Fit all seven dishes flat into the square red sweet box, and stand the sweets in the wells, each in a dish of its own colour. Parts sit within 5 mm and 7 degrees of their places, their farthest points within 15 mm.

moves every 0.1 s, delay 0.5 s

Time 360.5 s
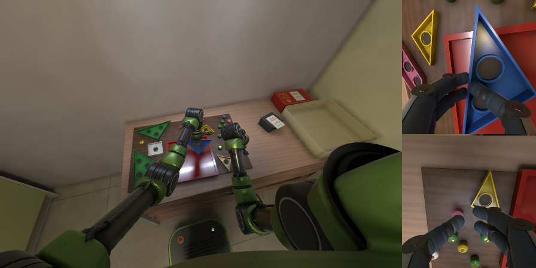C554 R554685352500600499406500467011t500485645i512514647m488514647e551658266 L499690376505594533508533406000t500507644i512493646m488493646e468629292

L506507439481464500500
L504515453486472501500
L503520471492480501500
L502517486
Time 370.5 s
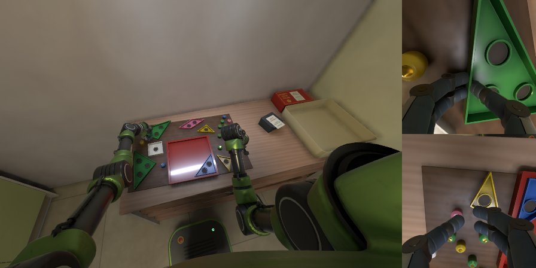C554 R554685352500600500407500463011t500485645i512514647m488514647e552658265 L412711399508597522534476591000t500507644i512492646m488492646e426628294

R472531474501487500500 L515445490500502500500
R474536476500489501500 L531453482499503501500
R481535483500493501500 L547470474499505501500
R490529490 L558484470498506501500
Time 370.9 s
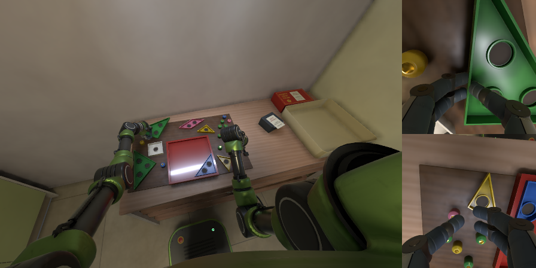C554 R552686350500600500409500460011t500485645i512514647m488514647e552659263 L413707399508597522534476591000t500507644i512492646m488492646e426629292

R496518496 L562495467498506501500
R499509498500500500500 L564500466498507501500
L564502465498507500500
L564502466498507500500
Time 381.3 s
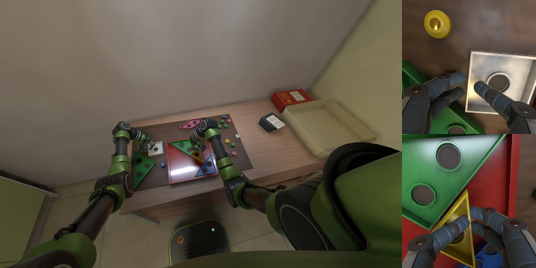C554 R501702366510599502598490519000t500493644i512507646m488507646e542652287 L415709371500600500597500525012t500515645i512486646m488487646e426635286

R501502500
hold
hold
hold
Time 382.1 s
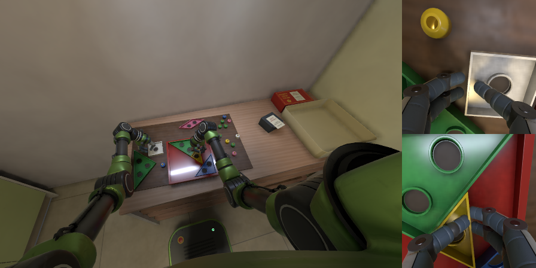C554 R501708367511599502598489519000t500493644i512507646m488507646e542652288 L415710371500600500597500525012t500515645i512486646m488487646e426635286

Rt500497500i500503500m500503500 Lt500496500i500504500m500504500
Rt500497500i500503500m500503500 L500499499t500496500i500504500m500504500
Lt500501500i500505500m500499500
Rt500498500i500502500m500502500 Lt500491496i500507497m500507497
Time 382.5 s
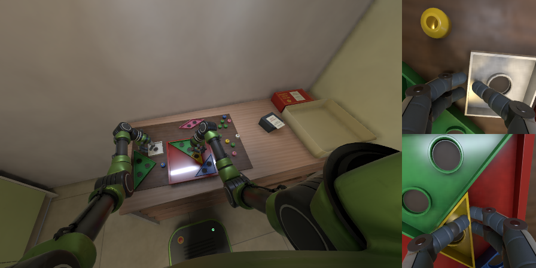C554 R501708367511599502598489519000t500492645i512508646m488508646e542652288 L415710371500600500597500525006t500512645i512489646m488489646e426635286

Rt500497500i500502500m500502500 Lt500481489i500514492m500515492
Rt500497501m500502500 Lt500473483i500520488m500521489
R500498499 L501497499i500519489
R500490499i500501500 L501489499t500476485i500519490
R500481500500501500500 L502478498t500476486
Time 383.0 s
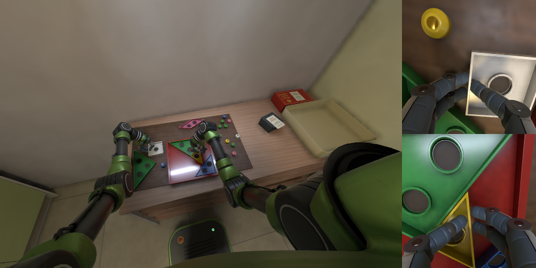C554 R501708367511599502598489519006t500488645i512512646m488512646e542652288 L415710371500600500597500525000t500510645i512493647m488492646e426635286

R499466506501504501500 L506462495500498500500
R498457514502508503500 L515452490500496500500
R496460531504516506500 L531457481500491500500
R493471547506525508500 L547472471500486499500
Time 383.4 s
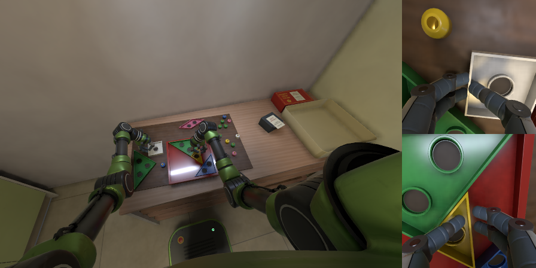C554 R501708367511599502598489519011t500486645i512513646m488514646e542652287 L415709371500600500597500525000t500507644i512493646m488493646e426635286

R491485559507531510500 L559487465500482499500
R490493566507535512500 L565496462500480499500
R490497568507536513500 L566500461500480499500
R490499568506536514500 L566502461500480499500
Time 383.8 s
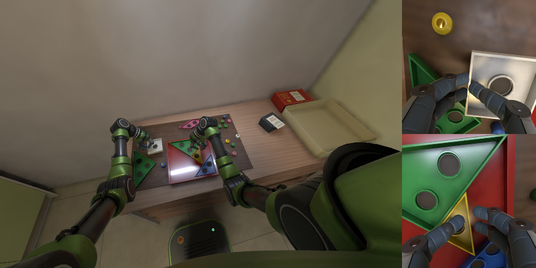C554 R500697371508600503599491512011t500485646i512514646m488514646e542651290 L419697369500600501596500528000t500507644i512493646m488493646e429640281

R490501568505536514500 L566502461500480499500
R490504567505536514500 L566502461500480499500
R490510564504534514500 L566502461500480499500
R491517558503531514500 L566502461500480499500
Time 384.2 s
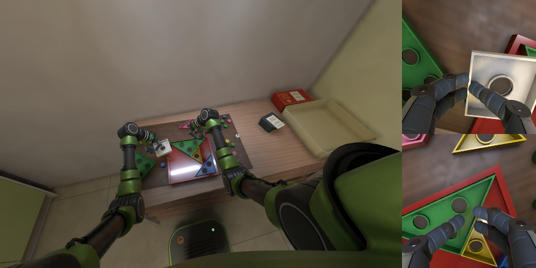C554 R497693388500600507598501482011t500485646i512514646m488514646e540648297 L435694360500600501590500544000t500507644i512493646m488493646e437648269

R493522542502522510500 L565502462500480499500
R496523525502514506500 L562502463501481499500
R499517510 L552502469501484499500
R500509502501503501500 L539501476501488499500
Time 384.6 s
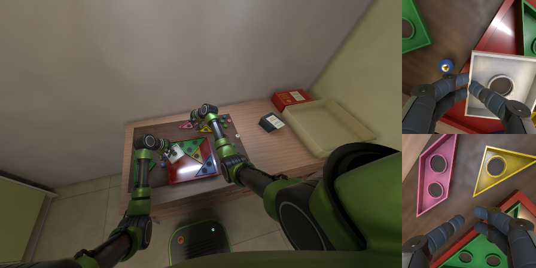C554 R494694409489599514583516446011t500485646i512514646m488514646e538641307 L456695348500600501578499563000t500507644i512493646m488493646e445655253

L524500485500492499500
hold
R500500499
hold
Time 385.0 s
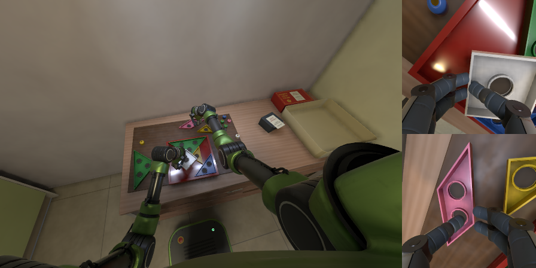C554 R491700423483597518566525429011t500485646i512514646m488514646e536632318 L476696336500600501563499578000t500507644i512493646m488493646e449658240

hold
hold
hold
hold
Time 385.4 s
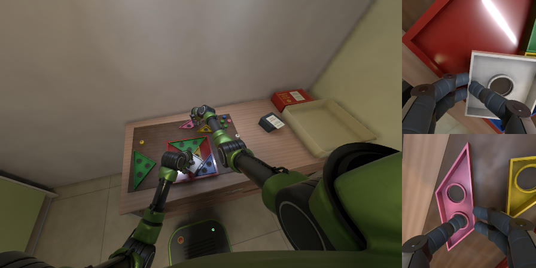C554 R491702423483597519564526428011t500485646i512514646m488514646e535631319 L484696332501600501555499583000t500507644i512493646m488493646e449659235

hold
R499498498 L499500499
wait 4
R500505499 L498504499499500501500
R500511499 L497509499497500502500
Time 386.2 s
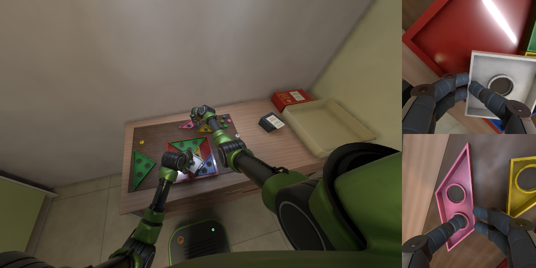C554 R491702423483597519564526428011t500485646i512514646m488514646e535631319 L484696332501600501555499583000t500507644i512493646m488493646e449659235

R500517499 L495513500496499503500t500477486i500520489
R500519499 L495515500496499503500
R500518499 L496516500497499502500
R500514498 L498517499
R500508498501500500500 L499516499
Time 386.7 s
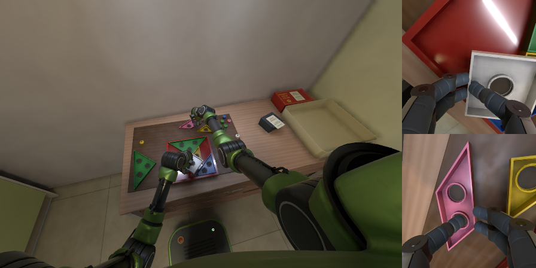C554 R491702423483597519564526428011t500485646i512514646m488514646e535631319 L484697331501600501555499583000t500507644i512493646m488493646e449659235

L500515499
L502512499
L504510498
L505507498
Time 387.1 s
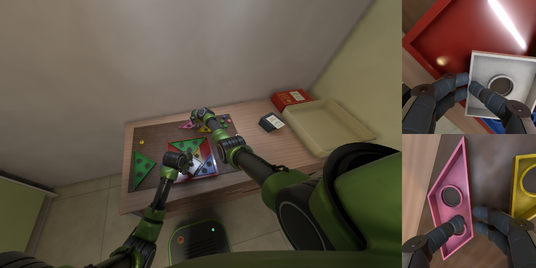C554 R491708423482597519564526428011t500485646i512514646m488514646e534627322 L482701332498600496555504584000t500507644i512493646m488493646e450658237

L504504498
hold
hold
hold
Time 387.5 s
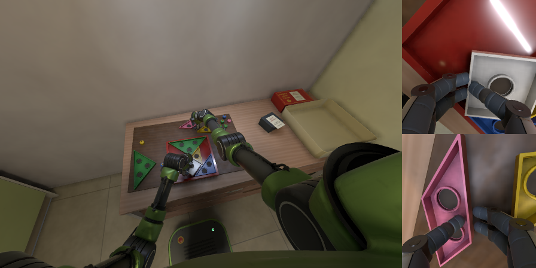C554 R491711424482596520564526428011t500485646i512514646m488514646e534625324 L482707332498600496554505584000t500507644i512493646m488493646e450658236

hold
L500500499
hold
R501498497
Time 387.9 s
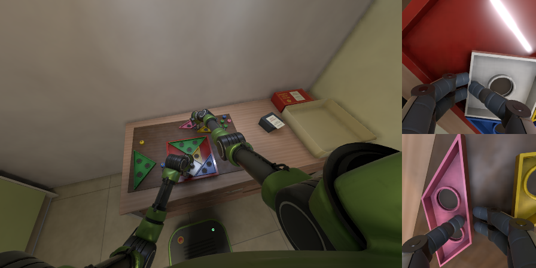C554 R491711424482596520564526428011t500485646i512514646m488514646e534625324 L483708331498600496554505584000t500507644i512493646m488493646e450658236

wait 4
Rt500505500i500495500m500495500 Lt500488494i500511495m500511495
Lt500501500i500501500m500501500
Rt500505500 Lt500501500i500499500m500499500
Rt500505500i500495500m500495500 Lt500502500i500497500m500497500
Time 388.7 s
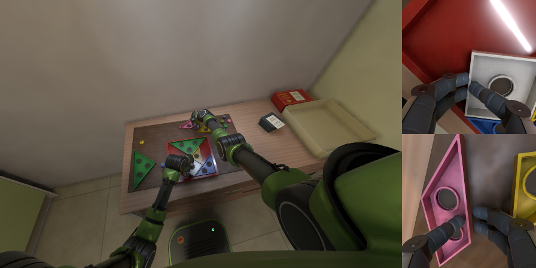C554 R491711423482596520564526428011t500485646i512514646m488514646e534626323 L483708331498600496554505584000t500507644i512493646m488493646e450658236

Rt500501500i500495500m500495500 Lt500503500i500496500m500496500
Rt500505498i500497499m500497499
Rt500515492i500489495m500489495 Li500497500
Rt500525485i500483490m500483490 Lt500502500i500498500m500498500
R500493499t500527483i500480489m500480489 L500494499i500498500m500498500
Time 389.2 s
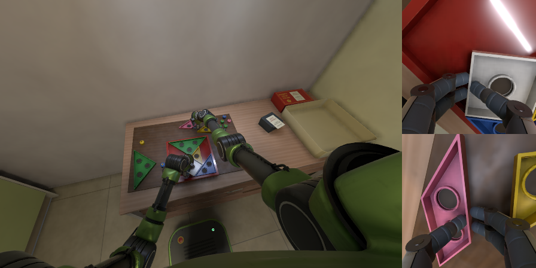C554 R491711423482596520564526428002t500490646i512510647m488510647e534626324 L483708331498600496554505584001t500510644i512492646m488492646e450658236

R500485499t500525485i500479489m500479489 L500485499t500502501
R500471498 L496472499500501500500
R501456495500499499500t500524486 L488459500500503499500
R506450486500494497500 L472458501500507499500t500501500i500499500
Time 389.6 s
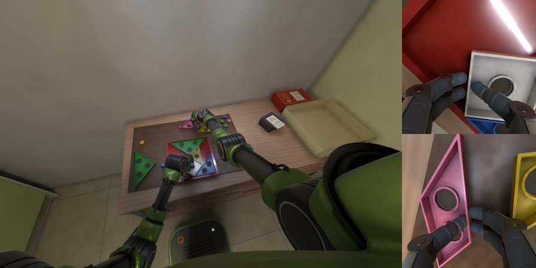C554 R491711423482596519564526428000t500492645i512508647m488508647e534626323 L483708331498600496554505584007t500512644i512488646m488488646e450658236

R514456470500485493500 L454467503501511498500
R523470455499476489500 L439481504501515497500
R528484445498469487500 L431491505501517497500
R530494440497466486500 L428497505502518497500
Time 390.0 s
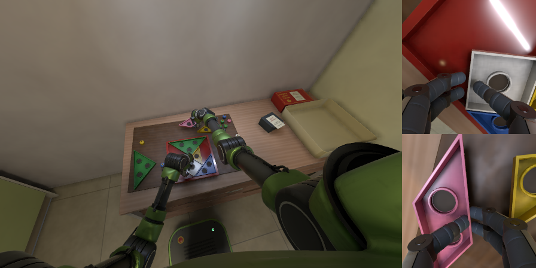C554 R491706423482596520565526428000t500494644i512507646m488507646e535628321 L483703331498600496555505584011t500514645i512487646m488487646e450658236

R531500438497464487500 L428499506502518497500
R530503437496464487500 L427499506502518498500
R531504438495464488500 L427499505502518498500
R530503439494464488500 L427499505502518498500
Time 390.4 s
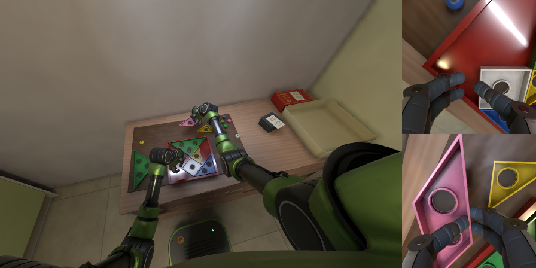C554 R495693415487598517577521440000t500494644i512507646m488507646e538638312 L469694333500600497564503577012t500515645i512486646m488487646e448658237

R530503440493464489500 L427500505503518498500
R526503447493468490500 L427500505503518498500
R521502457493475493500 L427502505503518498500
R514502471495483495500 L429506505502517498500
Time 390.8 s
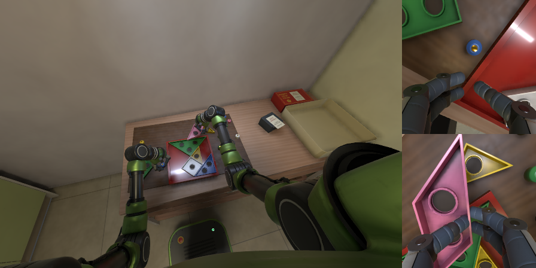C554 R506693393498599510597505477000t500494644i512507646m488507646e544647299 L443693335503600499579498561012t500515645i512486646m488487646e444658242

L432513505502517498500
R503500493t500523487i500479488m500479488 L445519504502514499500
L463523502
L481521500501505500500
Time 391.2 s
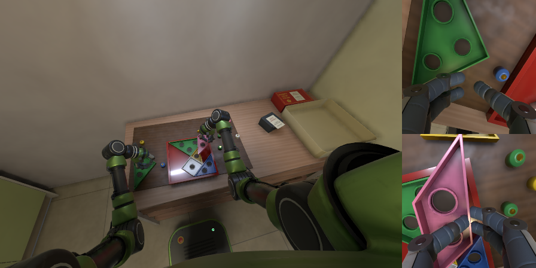C554 R515694377506600505599494508000t500494644i512507646m488507646e546650293 L423694337505600501589495546012t500515645i512486646m488487646e438656249

L492513499
hold
hold
hold
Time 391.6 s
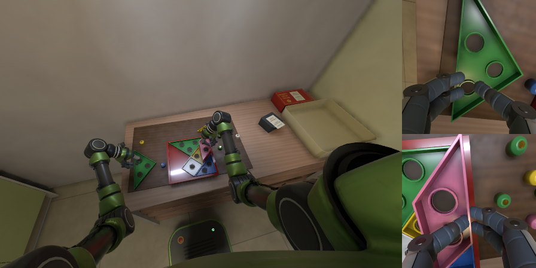C554 R517695372509600502598491519000t500493644i512507646m488507646e547652290 L402699338508600502595492529012t500515645i512486646m488487646e427651259

hold
hold
hold
R501500500 L502499499
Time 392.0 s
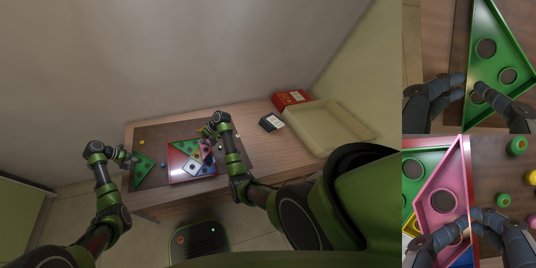C554 R517695372509600502598491520000t500493644i512507646m488507646e547652290 L400702339508600502596491527012t500515645i512486646m488487646e425650260

hold
hold
L501499500
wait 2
R500504499500500498500 L500504499
R499509499501500495500 L500509498
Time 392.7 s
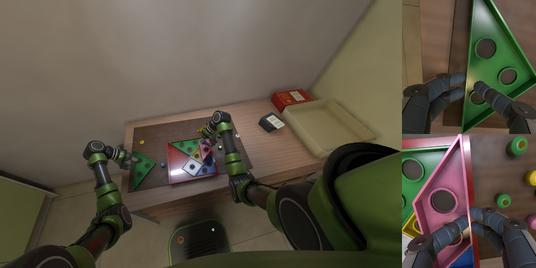C554 R517695372509600502598491520000t500493644i512507646m488507646e547651291 L400702339508600502596492527012t500515645i512486646m488487646e426650260

R498513499502499493500 L500515498
R498514498502499492500 L500517499
R499513498501500494500 L500517499
R500512498t500522488i500478488m500478488 L500514499
R501512499
R500512499
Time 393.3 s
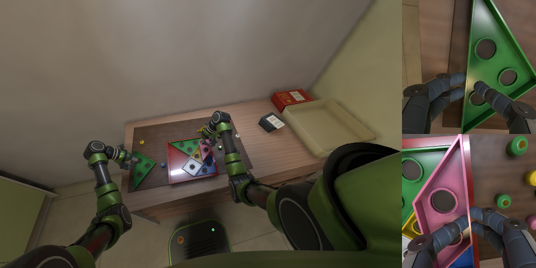C554 R517696372511599503597488519000t500493644i512507646m488507646e546651290 L400704339508600502596492527012t500515645i512486646m488487646e425650260

R500512499
R500511499
R500510499
R500507500
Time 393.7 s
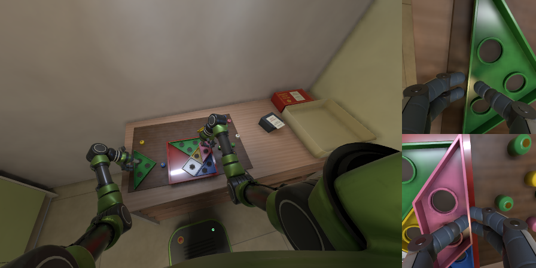C554 R517701372518598504596482520000t500493644i512507646m488507646e545652290 L400709339508600502596491527012t500515645i512486646m488487646e426650260

R501504499
R501502499
hold
hold
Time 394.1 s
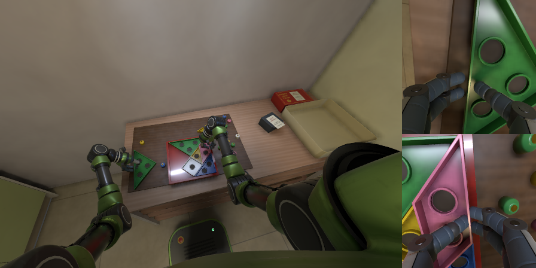C554 R517705372518598503596482519000t500493644i512507646m488507646e545652290 L400710339508600502596492527012t500515645i512486646m488487646e425650260

hold
Rt500511495i500488495m500488495 Lt500496500i500504500m500504500
Rt500499500i500499500m500499500
Rt500498500i500501500m500501500 Lt500496500i500504500
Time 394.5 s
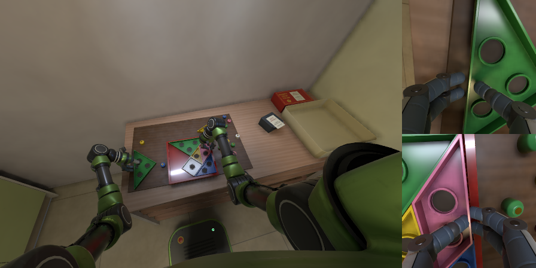C554 R517706372518598504596482519000t500493644i512507646m488507646e545652290 L400710339508600502596492527012t500515645i512486646m488487646e425650260

Rt500498500i500503500m500503500 Lt500496500i500504500m500504500
Rt500497499i500504499m500504499 Lt500496500i500504500m500504500
Rt500497500 Lt500496500i500504500m500504500
Rt500498500 Lt500499500i500499500m500501500
Rt500498501i500502501m500502501 Lt500490495i500507497m500507497
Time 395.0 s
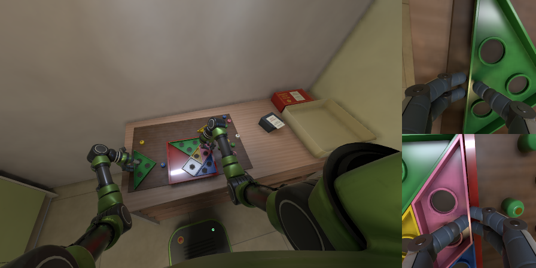C554 R517707372518598504596482519000t500492644i512508647m488508647e545652290 L400710339508600502596492527007t500513645i512488646m488489646e425650260

Rt500498501 Lt500480488i500515492m500515492
Rt500497501 Lt500474484i500521489m500521489
R500494499i500501500m500501500 L501495500t500476485
R500484499 L501486499m500520489
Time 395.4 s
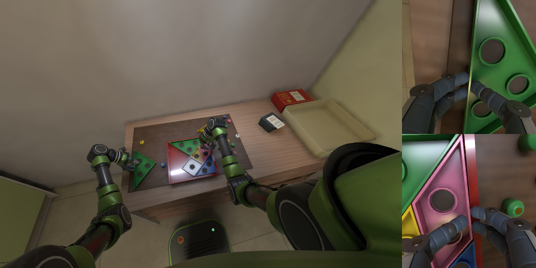C554 R517707372518598504596482519006t500488644i512512646m488512646e545652290 L400710339508600502596492527001t500510646i512492647m488492647e425650260

R500472500500495500500 L501472499
R500461503498487500500 L501456499
R498462510497477500500 L511450501
R494472519498468500500 L528455506500501500500
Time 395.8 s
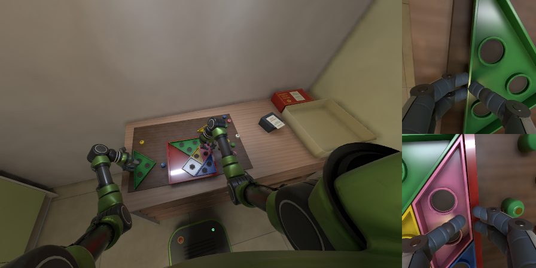C554 R517707372518598504596482519010t500486645i512513647m488513647e545652289 L400710338508600502596492527000t500507644i512493646m488493646e425650260

R490487529501462501500 L546468510500502501500
R487497540505459501500 L558483513500502501500
R486501545508458500500 L564493513500502501500
R486502545510457499500 L567499514500502500500
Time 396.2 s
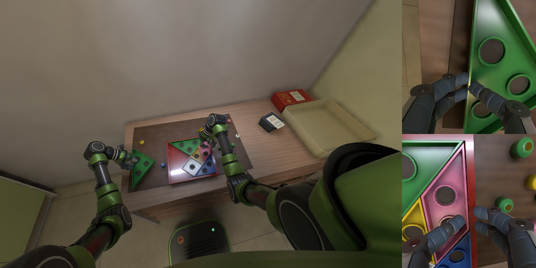C554 R517697373517598505594482530011t500485645i512514647m488514647e544650293 L400699339508600502596492527000t500507644i512493646m488493646e426650260

R487503540510457497500 L568502514500503500500
R489503535509456495500 L568503514500503500500
R491503530507456493500 L567503513500503500500
R492502524506456492500 L565502513
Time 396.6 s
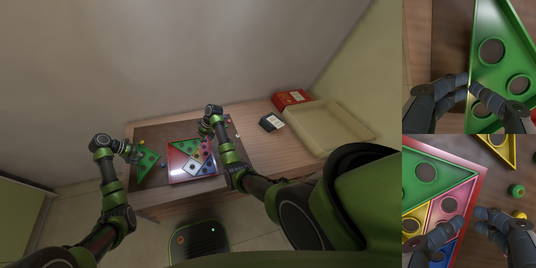C554 R514694382514598512577482561011t500485645i512514647m488514647e542646301 L413692342507600502596493525000t500507644i512493646m488493646e430651260

R494501519503457491500 L557502512501502500500
R495501514501457491500 L545501509
R496500509499457490500 L530500506
R497499505497457489500 L517500502500501499500
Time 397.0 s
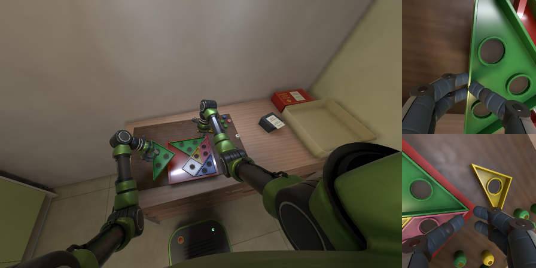C554 R509695397507596529535471589011t500485645i512514647m488514647e536636314 L437693347506600501597494522000t500507644i512493646m488493646e438653260

R499498501495457489500 L507499500
R500498497493458489500
R501497494491458489500
R503496491489459488500
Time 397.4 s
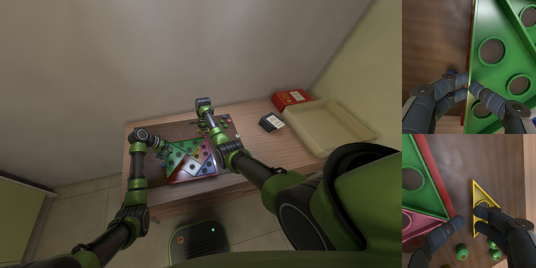C554 R507696403502594533488468594011t500485645i512514647m488514647e532629319 L453694351505600502598495521000t500507644i512493646m488493646e443652261

R504495488488459488500
R506494485486460488500
R507493484485460489500
R508492483484460490500
